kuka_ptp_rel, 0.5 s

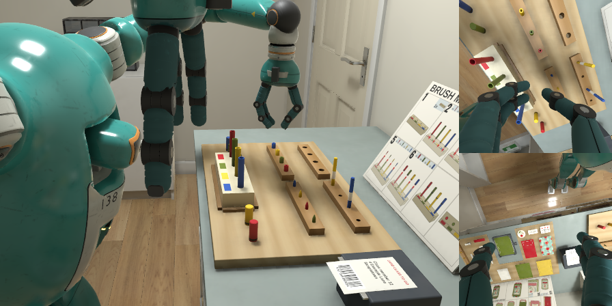R joints 130 104 -72 114 125 -115 -43, 321 -354 373, 0 0 -100, 0 100 0, 126, tips 0 -75 146, 12 74 147, -12 74 147. L joints 111 82 -84 109 -74 87 28, 455 274 189, 0 0 -100, 93 -38 0, 19, tips 0 18 145, 12 -17 147, -12 -17 146. Torso joints 447. Base. Camera 378 -688 493, -3 93 -37, 100 4 1

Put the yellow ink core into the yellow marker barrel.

L: PTP_REL {A1 -1.75, A2 -14.39, A3 0.24, A4 -23.36, A5 -2.15, A6 1.47, A7 -9.09}
L: GRIP(18.6)
